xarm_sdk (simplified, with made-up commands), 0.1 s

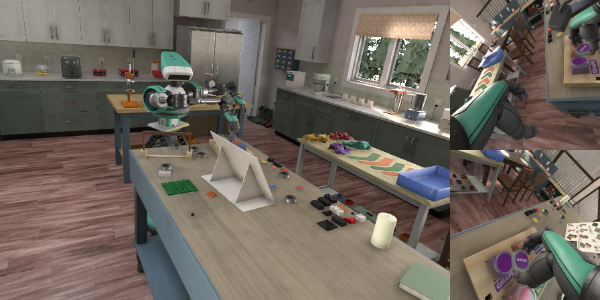R 545 31 126, 0 0 -100, 99 -15 0, 44, tips 15 15 125, 24 75 125, 7 74 125, -11 43 56, -22 42 51. L 441 272 193, -1 0 -100, -100 0 1, 65, tips 15 -7 124, 24 -86 126, 6 -87 125, -10 -41 66, -21 -39 60. Base. Camera 1651 -1833 770, -49 80 -34, 83 55 8
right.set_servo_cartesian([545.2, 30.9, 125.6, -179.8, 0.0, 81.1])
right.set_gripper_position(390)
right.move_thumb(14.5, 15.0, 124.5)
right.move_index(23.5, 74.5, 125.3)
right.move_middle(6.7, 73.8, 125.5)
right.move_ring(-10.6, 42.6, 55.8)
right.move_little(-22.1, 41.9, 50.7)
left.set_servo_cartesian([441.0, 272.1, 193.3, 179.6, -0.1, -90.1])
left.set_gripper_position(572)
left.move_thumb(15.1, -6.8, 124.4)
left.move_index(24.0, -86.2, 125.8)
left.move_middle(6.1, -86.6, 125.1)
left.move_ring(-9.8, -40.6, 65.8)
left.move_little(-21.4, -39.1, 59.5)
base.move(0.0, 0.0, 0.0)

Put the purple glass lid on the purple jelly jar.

right.set_servo_cartesian([542.4, 56.2, 115.2, -179.9, -0.5, 81.6])
right.set_gripper_position(253)
right.move_thumb(16.5, 37.1, 120.5)
right.move_index(22.4, 65.7, 123.6)
right.move_middle(6.6, 64.8, 123.5)
right.move_ring(-10.6, 42.4, 56.0)
right.move_little(-21.7, 41.9, 50.6)
left.set_servo_cartesian([440.8, 271.7, 193.6, 179.6, -0.1, -90.1])
left.set_gripper_position(578)
left.move_thumb(15.1, -6.3, 123.7)
left.move_index(23.9, -85.8, 125.8)
left.move_middle(6.1, -87.0, 125.1)
left.move_little(-21.3, -39.1, 58.9)
base.move(-0.1, -0.1, 0.0)
